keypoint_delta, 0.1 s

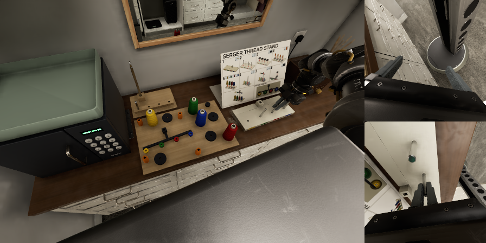R 507 647 510, -32 94 -12, 35 0 -94, 9. L -214 711 -78, 65 75 17, -39 51 -77, 110. Base. Head -22 57. Camera 1621, 0 84 54, 100 0 0

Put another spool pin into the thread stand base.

R500503499503500492497500509 L500500500 B500500500 E501500
